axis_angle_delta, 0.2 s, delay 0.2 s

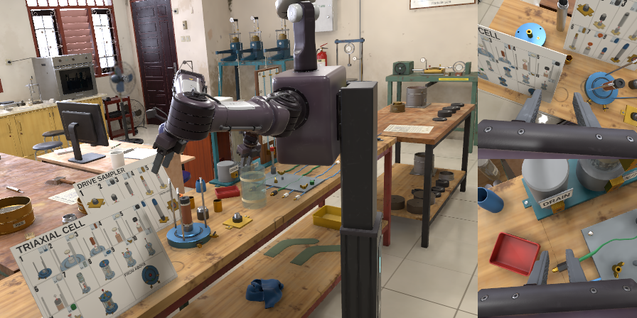R 506 -538 126, 33 -21 -92, -53 -85 0, 26. L 456 244 375, 50 0 -87, 0 -100 0, 50. Base. Camera -287 1324 759, 39 -88 -28, -92 -38 -8

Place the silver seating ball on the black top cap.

right position: -0.6 -8.7 -3.9; rotation: -0.16 -0.28 -0.95 7.0
left position: 0.0 0.0 0.0
base: 0.0 0.0 0.0
